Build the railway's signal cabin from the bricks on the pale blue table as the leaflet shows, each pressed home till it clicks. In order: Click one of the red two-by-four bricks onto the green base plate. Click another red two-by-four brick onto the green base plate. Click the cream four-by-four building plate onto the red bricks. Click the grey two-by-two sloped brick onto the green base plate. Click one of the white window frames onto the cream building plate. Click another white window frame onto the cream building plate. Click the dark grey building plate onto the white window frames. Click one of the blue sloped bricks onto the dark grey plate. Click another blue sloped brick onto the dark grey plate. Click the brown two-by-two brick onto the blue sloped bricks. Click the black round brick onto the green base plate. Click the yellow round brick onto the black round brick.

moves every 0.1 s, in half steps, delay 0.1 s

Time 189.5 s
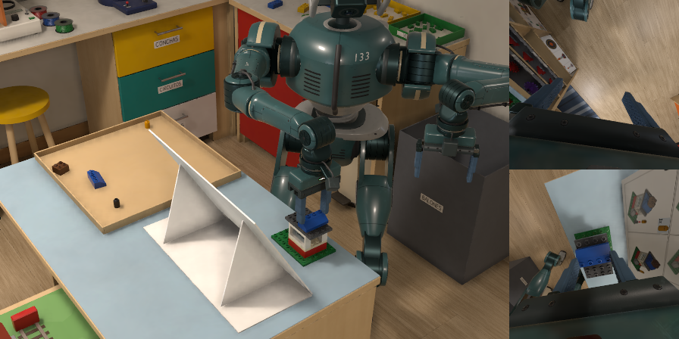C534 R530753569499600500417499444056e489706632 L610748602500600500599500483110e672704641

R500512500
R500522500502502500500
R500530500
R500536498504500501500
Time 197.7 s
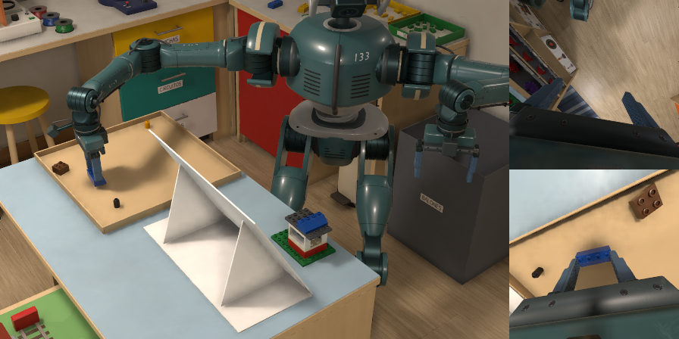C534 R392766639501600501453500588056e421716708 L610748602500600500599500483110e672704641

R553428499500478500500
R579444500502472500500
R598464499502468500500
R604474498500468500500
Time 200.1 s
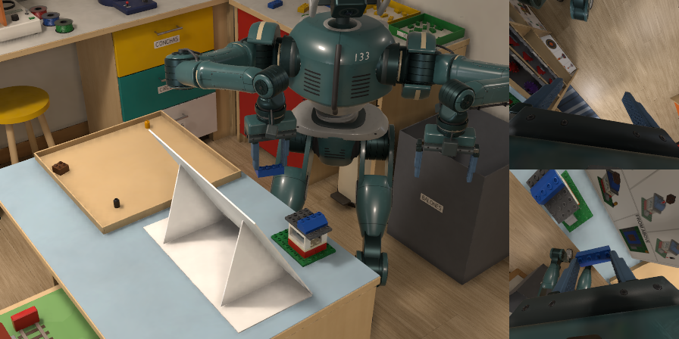C534 R508737596500600501404500473056e453699648 L610748602500600500599500483110e672704641

R564496424498472500500
R556500433498476500500
R547508441498478500500
R534522455498480500500
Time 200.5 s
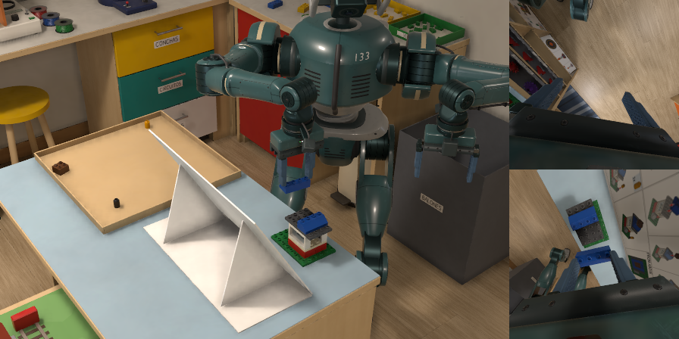C534 R522737581499600500411500454056e473698638 L610749601500600500599500483110e672704641

R522534469498484500500
R511538484500490500500
R503532492500494500500
R501522496500496500500
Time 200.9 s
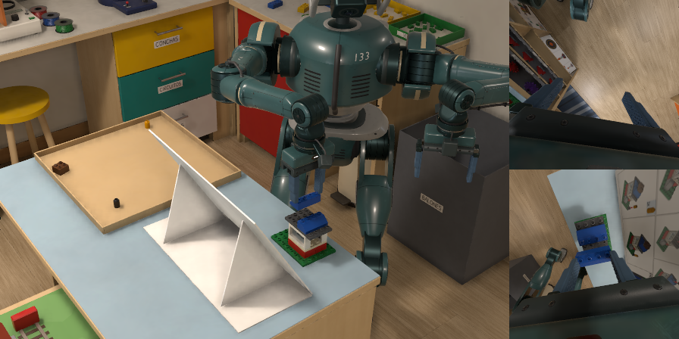C534 R526744575499600500417499444056e482702634 L610748601500600500599500483110e672704641

R498512498
R498506500
R498504502
hold
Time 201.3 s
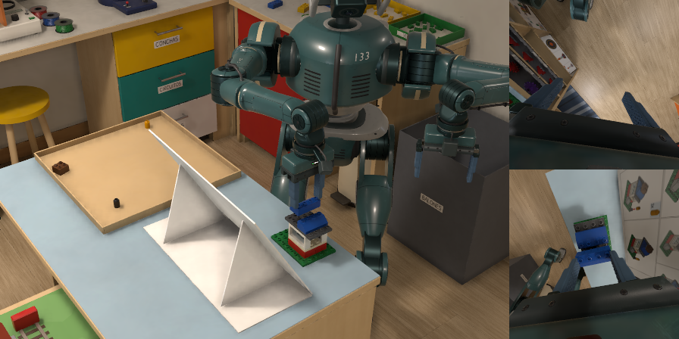C534 R526746575499600500417500444056e481703634 L610748602500600500599500483110e672704641

R500502500
hold
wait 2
R500500498498502500500
R498504498
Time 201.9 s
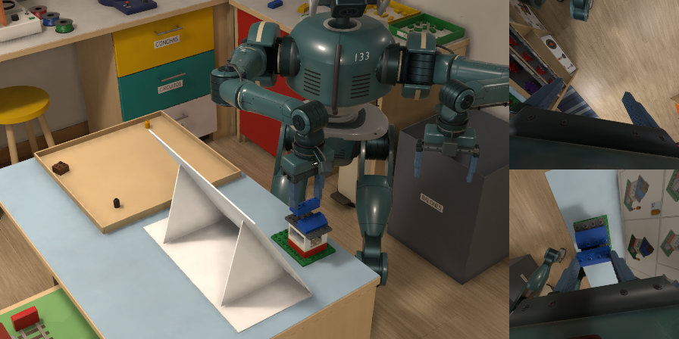C534 R526747575499600500417499444056e481703634 L610748602500600500599500483110e672704641

R498506498500502500500
R500508500
R500512500
R500516500
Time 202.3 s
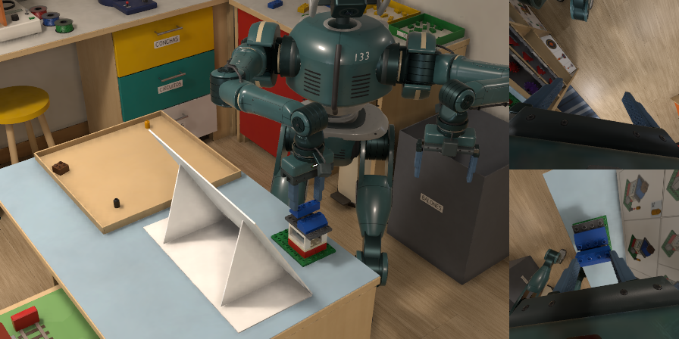C534 R526748575499600500416499445056e481704634 L610748602500600500599500483110e672704641

R500516500
R500516500
R500514500
R500510498
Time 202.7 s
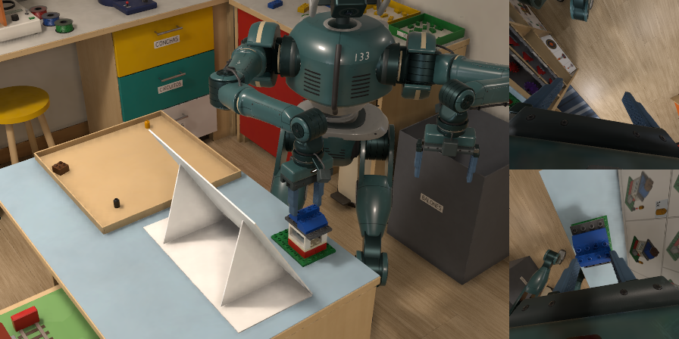C534 R526752575499600500417499445056e480705634 L610748602500600500599500483110e672704641

R500506498
R502504500
R502504500
R500506500
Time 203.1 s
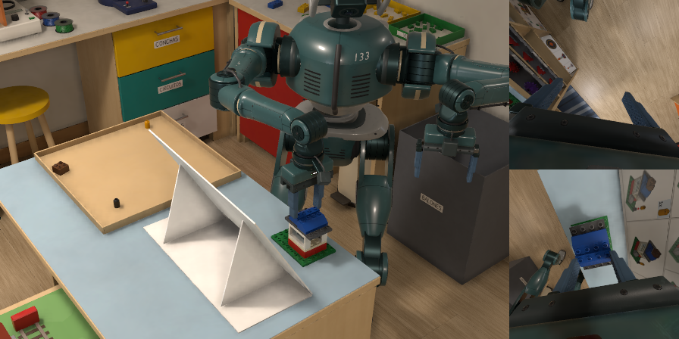C534 R526753574499600500417499445056e480706634 L610748602500600500599500483110e672704641

R500512500
R500520500
R498528500500500498500
R498536500
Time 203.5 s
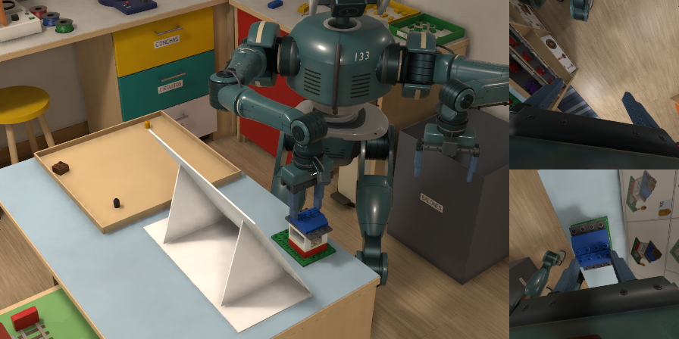C534 R526754574500600499417499445056e480706634 L610748602500600500599500483110e672704641

R498540500
R498546500502500500500
hold
hold
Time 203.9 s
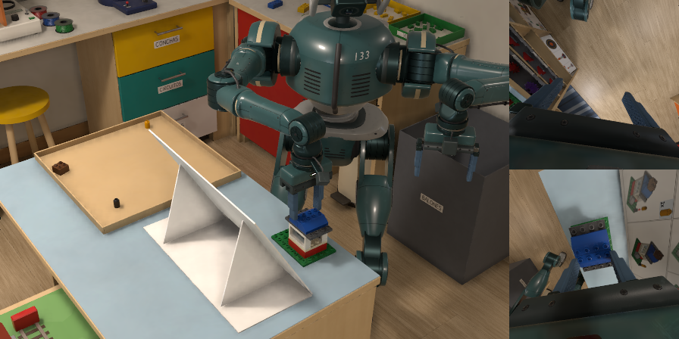C534 R526754574501600497417499445056e479707634 L610748602500600500599500483110e672704641

hold
R498546500
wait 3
R500524500
R500504500506500503510
R500500500504500503505
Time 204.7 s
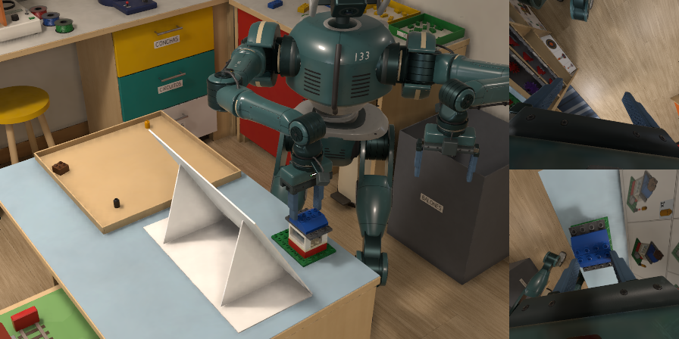C534 R526754574501600498417500445056e479707634 L610749602500600500599500483110e672704641

hold
hold
hold
hold
R493476507502502500500
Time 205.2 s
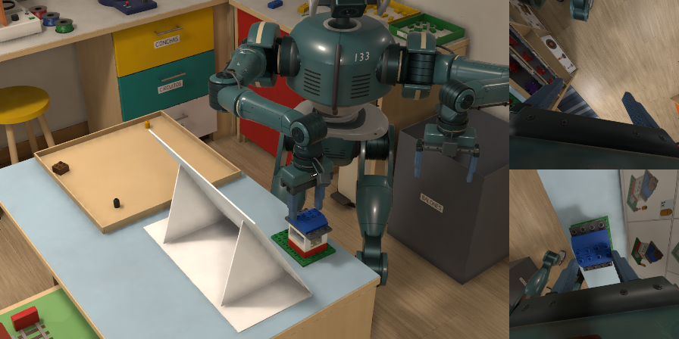C534 R526754574500600499417499445061e480706634 L610748601500600500599500483110e672704641

R483454517500506500500
R461454540500512500500
R438472562500518500500
R424488576500520500500
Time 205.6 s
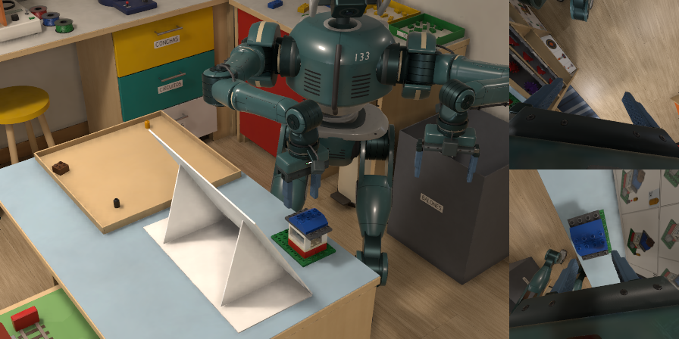C534 R522747579500600500414499449061e474703636 L610748602500600500599500483110e672704641

R421496580502520500500
R421498582502522500500
R421500582502522500497
R421502582502520500500
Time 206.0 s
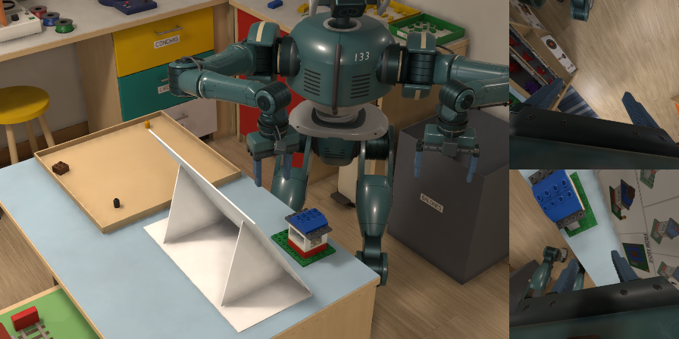C534 R503745598500600499406499465061e447704652 L610748601500600500599500483110e672704641

R421502580502520500495
R417500579502520500500
R416502577502520500497
R414504572500520500500
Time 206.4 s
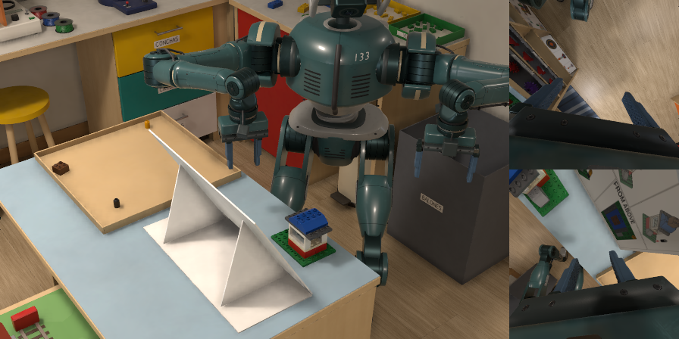C534 R486745615500600500402499479052e432706670 L610748602500600500599500483110e672704641

R411504568502522500497e452508599
R407504565502522500500
R406506561502520500497
R401508554502520500500
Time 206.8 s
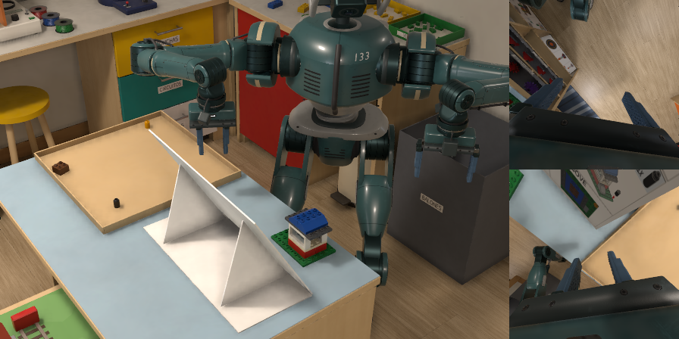C534 R469746628500600500400500493049e425708687 L610748602500600500599500483110e672704641

R400508548500520500500
R399508543500520500500
R395510541502520500500
R395510534502520500500
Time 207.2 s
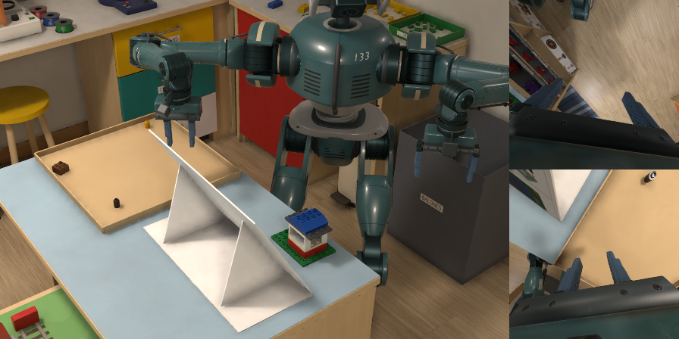C534 R447747639500600500400500509046e421712707 L610748602500600500599500483110e672704641

R392510528500520502500
R393512522500520502500
R391514518500522500500
R390514513500522500500
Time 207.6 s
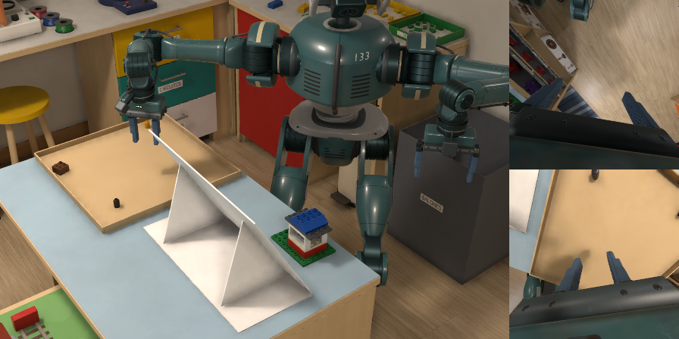C534 R421750646500600500403500526046e422715719 L610748602500600500599500483110e672704641

R388514511500520502500
R388514511500520502500
R391514509500520500500
R391514507500520500500
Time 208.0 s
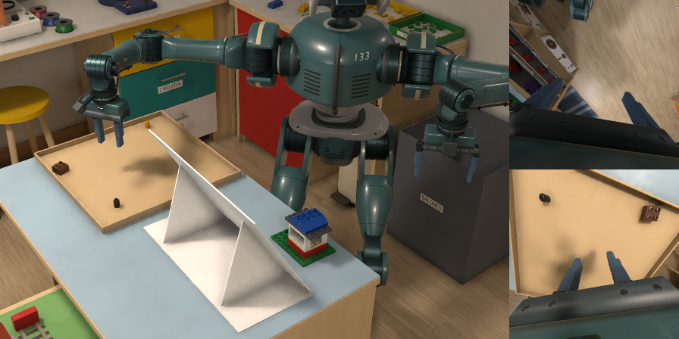C534 R396753649501600500409501541046e421715717 L610748602500600500599500483110e672704641

R391516507500520502500
R397516506500518502500
R408518504500518502500e500490443 Le498500500
R433526502500514502500
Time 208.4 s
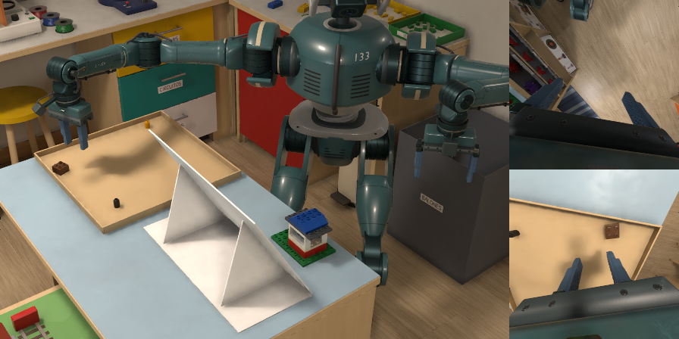C534 R376756651501600500415501552046e421714709 L610748602500600500599500483110e672704641

R457528501499510504500
R480524499
R493512495500502502500
R498506498
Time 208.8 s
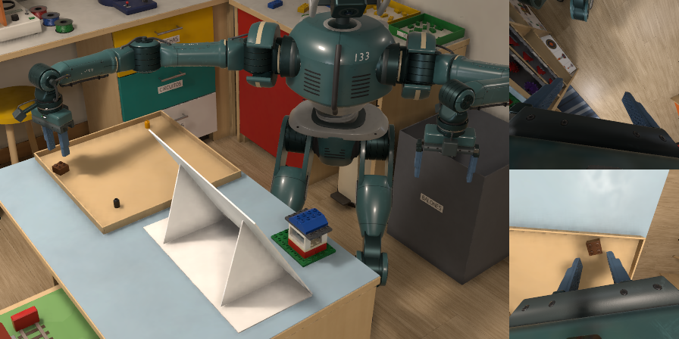C534 R366762652500600500419500559046e421714702 L610748602500600500599500483110e672704641

R500504498
hold
hold
R500500500
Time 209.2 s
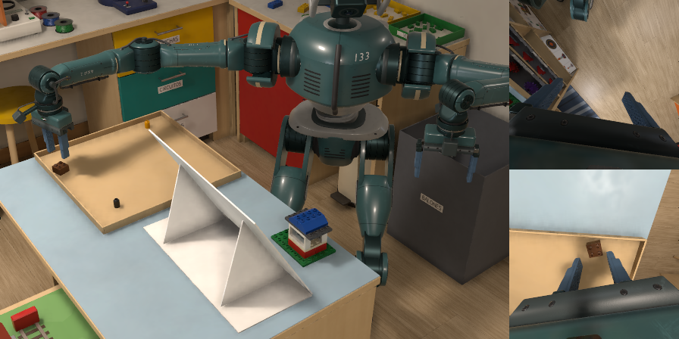C534 R366762652500600500419500559046e421714702 L610748602500600500599500483110e672704641

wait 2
R500518500
R498538502
R498546502
R500542502
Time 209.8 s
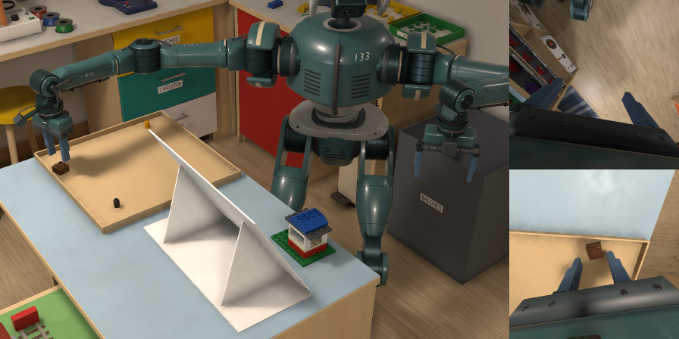C534 R365768652500600500419500559046e421715702 L610748602500600500599500483110e672704641

R500532500500502500500
R500522500
R500512498
hold
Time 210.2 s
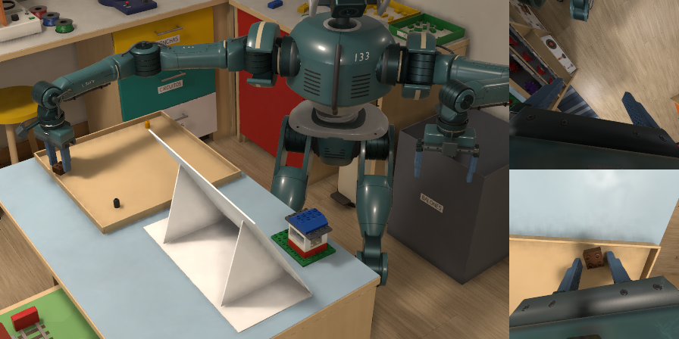C534 R365774652500600501420500560046e421717702 L610748601500600500599500483110e672704641

hold
R500498500500500500460
R500498500500500500460
R500500500500500500460
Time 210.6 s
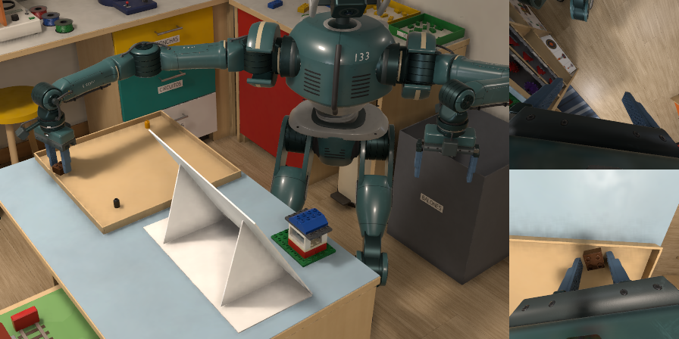C534 R365774652500600500420500560035e421717702 L610748602500600500599500483110e672704641

R500500500500500500465
hold
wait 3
R502476500
R508448499500498500500
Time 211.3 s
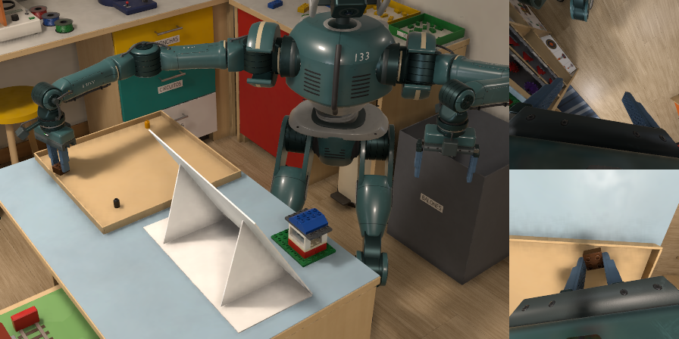C534 R365774652500600501420500560030e421716702 L610748602500600500599500483110e672704641

R535434498500490500500
R566436493500484500500
R589450491500482500500
R603468490502480498500
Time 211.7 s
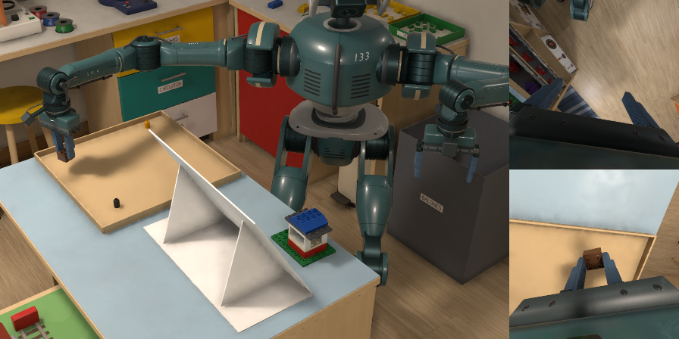C534 R375760651499600500415499553030e421715712 L610748602500600500599500483110e672704641

R610478489502480498500
R612480487500480498500
R612480489500480498500
R612480489500478498500
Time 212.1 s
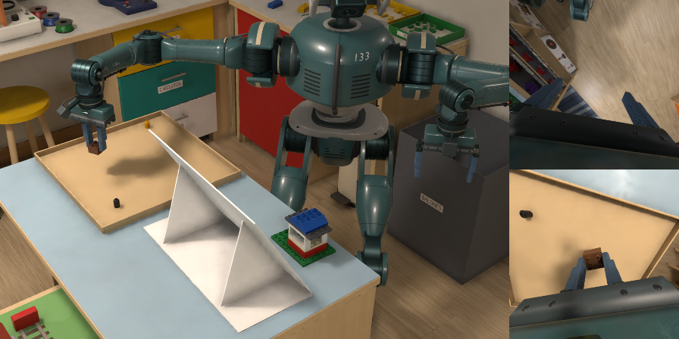C534 R398755648499600500408499540030e422715719 L610748602500600500599500483110e672704641

R610480487500480498500
R610480485500480498500
R611482481500480498500
R612482477502480498500
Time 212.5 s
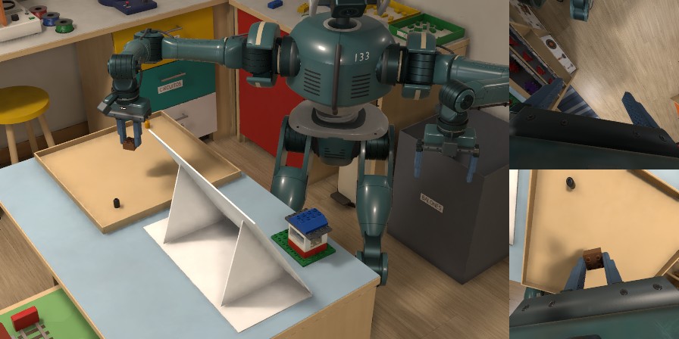C534 R419751646499600500404499527030e422715719 L610748602500600500599500483110e672704641

R610482473502478498500
R607484468500480498500e498484441 Le498500500
R604484461500480498500e502478431
R603484457500480498500
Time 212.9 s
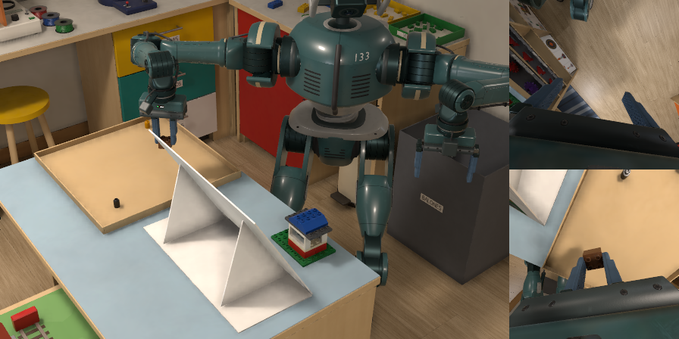C534 R445746639499600500401499511030e421711704 L610748602500600500599500483110e672704641

R601488455500480498500
R598488450500480498500
R595488444500480498500
R594488439498480500500
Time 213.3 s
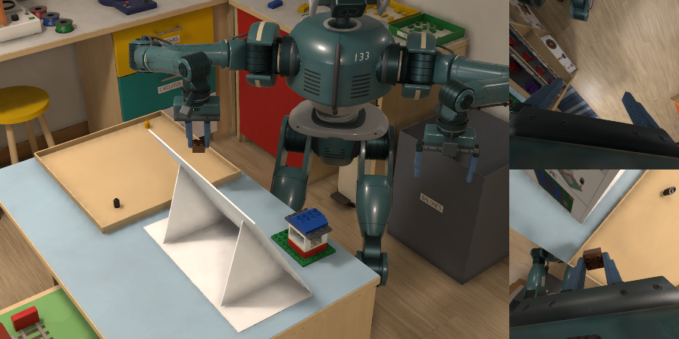C534 R464744630500600501400500497030e424709689 L610748602500600500599500483110e672704641

R591490435498480500500e545474406
R587492430500480500500e553478408
R584492427500480500500e560484411
R582494425498480498500
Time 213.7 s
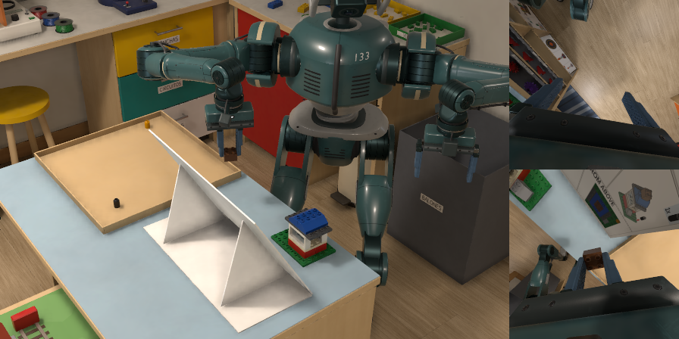C534 R487741614499600501402499480030e437703663 L610749602500600500599500483110e672704641

R579494422498480500500
R577496420498480500500
R575496418498480500500
R575496420498480500500
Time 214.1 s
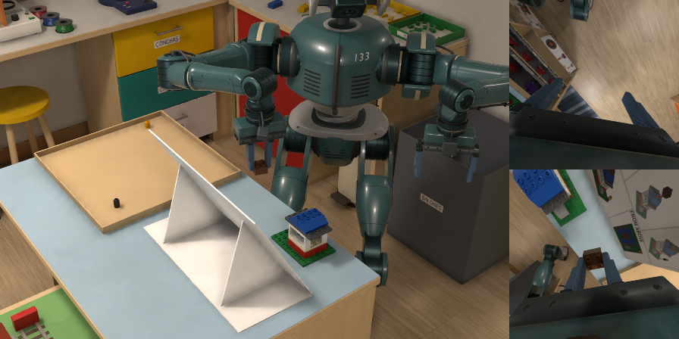C534 R504740597499600501406500466030e454701646 L610748601500600500599500483110e672704641

R573494421498482500500
R570496427498482500500
R560500433498484500500
R551506442498486500500
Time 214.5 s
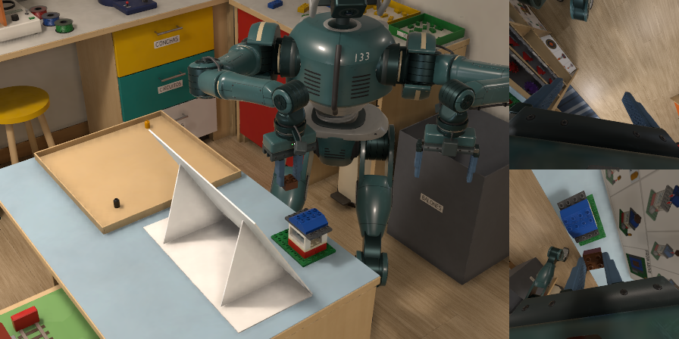C534 R518739582500600501411500454030e471700638 L610748601500600500599500483110e672704641

R538520458498488500500
R523534472498490500500
R509538481498492500500
R503532492
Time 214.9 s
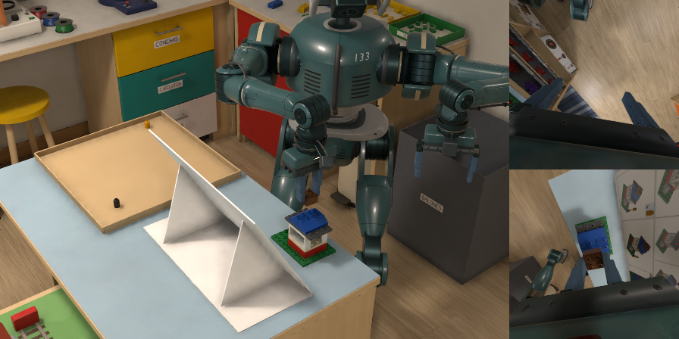C534 R527744573500600500416500446030e485703633 L610748602500600500599500483110e672704641

R500520498
R498512500
hold
R500504500
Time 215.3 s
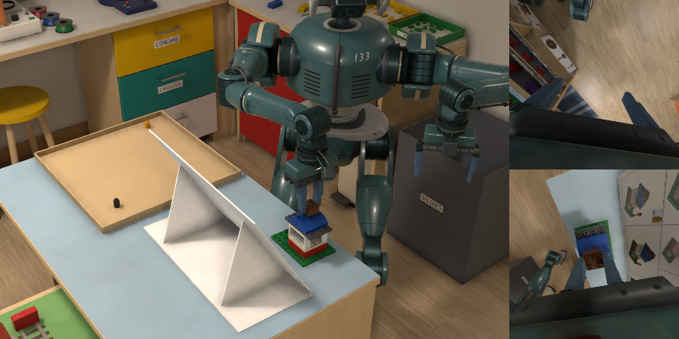C534 R528749572500600500417500445030e485704633 L610748602500600500599500483110e672704641

hold
hold
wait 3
R498500498500498500500
R498502498
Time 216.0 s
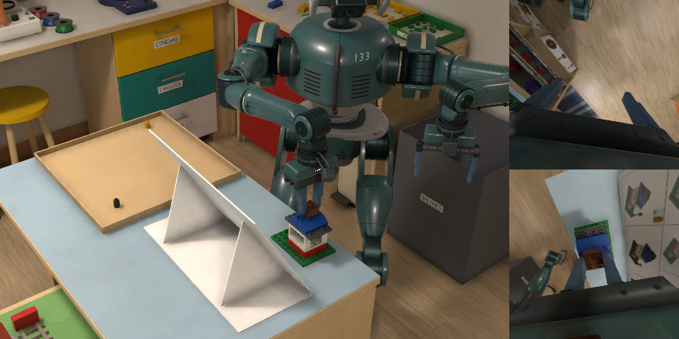C534 R528749572500600500417500444030e485704633 L610748602500600500599500483110e672704641

R500506500
R500506500
R500506500
R500504500
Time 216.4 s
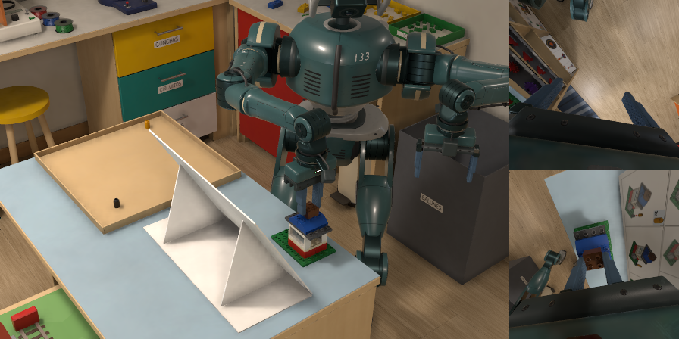C534 R528750572500600500417500444030e485705633 L610748602500600500599500483110e672704641

R500504500
R500506500
R500510500
R500514500
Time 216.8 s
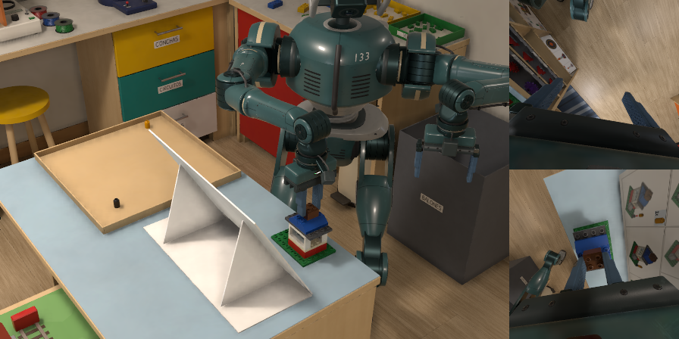C534 R528751572500600500417500444030e485705633 L610748602500600500599500483110e672704641

R500518500502500500500
R500522500
R500520500
hold
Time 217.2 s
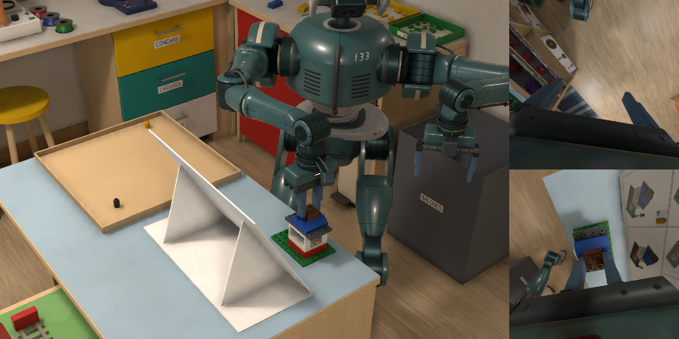C534 R528751572500600500417500444030e485706633 L610748602500600500599500483110e672704641

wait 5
R500510500
R500502500500500500510
R500500500500500500509
hold
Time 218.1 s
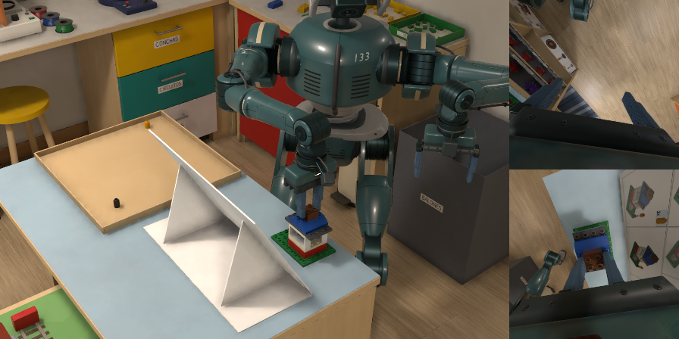C534 R528752572500600500417500444040e485706633 L610749601500600500599500483110e672705641

hold
hold
hold
R497474504
R492450511500502500500
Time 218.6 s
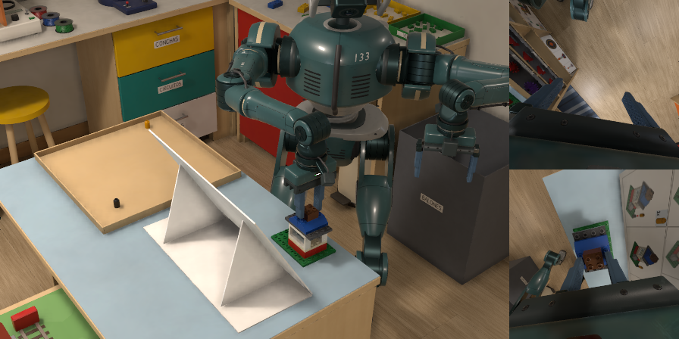C534 R527750572500600500417500444039e485705633 L610748601500600500599500483110e672704641

R472446534500508500500
R451458558500514500500
R436474574500516500500
R431492583500518500500
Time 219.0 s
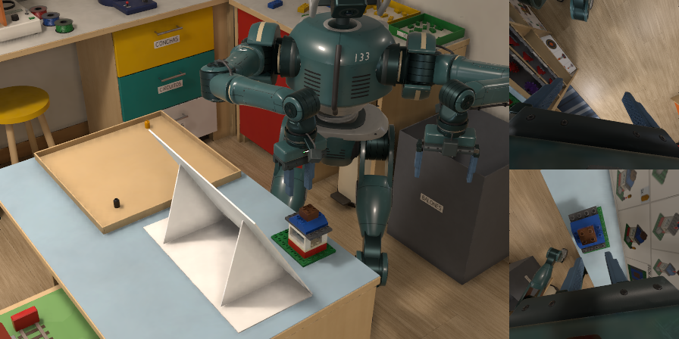C534 R518740583500600499413499451039e469701638 L610748602500600500599500483110e672704641

R430500585502518500500
R430502585502518498497
R430502585502518498497
R430504585502516500500
